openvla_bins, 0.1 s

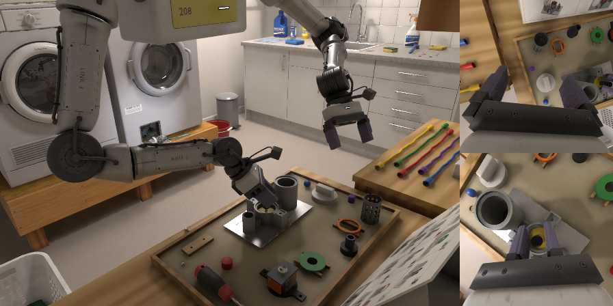R 101 113 866, 67 67 31, -1 43 -90, 28. L 331 -33 910, 24 96 -16, -94 18 -29, 94. Base. Camera 570, -4 -90 -43

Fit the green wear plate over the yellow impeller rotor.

129 120 122 129 129 131 184 128 128 128 128 128 128 255 128 128 128
